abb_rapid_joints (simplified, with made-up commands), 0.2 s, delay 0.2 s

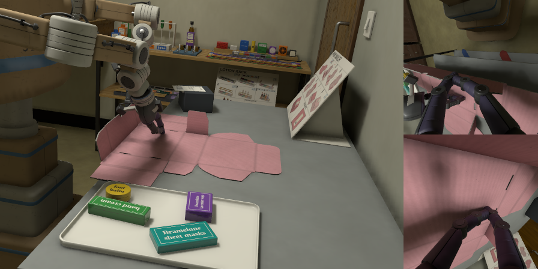R joints 88 8 -100 88 -48 -12 71, 434 44 787, 22 48 -85, -14 88 46, 0, tips 0 27 137, 0 34 156. L joints 84 47 -81 130 -68 0 83, 311 142 837, 1 -47 -88, -2 88 -47, 0, tips 0 -27 136, 0 -33 156. Torso joints 406. Base. Camera 708 -1078 1212, -12 93 -33, 98 17 10
T_ROB_R: MoveAbsJ [87.8,7.7,-99.6,87.9,-48.4,-11.9,70.8], v10, fine, tool0;
T_ROB_R: g_MoveTo 0.0;
T_ROB_R: Set_thumb [0.0,26.8,136.5];
T_ROB_R: Set_index [0.0,33.9,156.0];
T_ROB_L: MoveAbsJ [84.2,47.4,-80.9,129.6,-68.1,0.3,82.5], v10, fine, tool0;
T_ROB_L: g_MoveTo 0.0;
T_ROB_L: Set_thumb [0.0,-26.6,136.5];
T_ROB_L: Set_index [0.0,-33.3,155.7];
Set_torso [406.1];
Set_base [0.0,0.0,0.0];

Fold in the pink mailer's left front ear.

T_ROB_R: MoveAbsJ [87.7,5.9,-100.6,85.9,-49.8,-11.9,71.0], v40, fine, tool0;
T_ROB_R: Set_thumb [0.0,32.8,130.5];
T_ROB_R: Set_index [0.0,3.9,152.0];
T_ROB_L: MoveAbsJ [80.0,62.4,-80.9,130.1,-67.3,6.7,68.9], v300, fine, tool0;
T_ROB_L: Set_thumb [0.0,-30.8,131.3];
T_ROB_L: Set_index [0.0,-21.5,155.5];
Set_base [-0.1,-0.1,0.0];
